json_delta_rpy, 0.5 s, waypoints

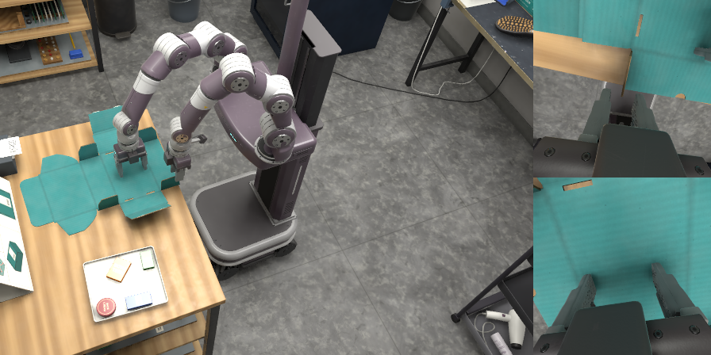R 492 -9 816, 0 8 -100, 100 1 0, 75. L 373 109 882, 6 0 -100, 0 -100 0, 30. Base. Camera 768 1115 2400, -36 -47 -81, -88 45 13

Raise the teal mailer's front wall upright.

{"right": {"position": {"x": -0.5, "y": -0.4, "z": -8.2}, "rotation": {"roll": 0.4, "pitch": 0.1, "yaw": -0.1}, "grip": 0.81}, "left": {"position": {"x": 0.7, "y": -4.1, "z": -25.3}, "rotation": {"roll": -0.4, "pitch": 1.5, "yaw": -0.4}, "grip": 0.26}, "base": {"forward": 0.1, "left": 0.3, "turn_left": 0.0}}
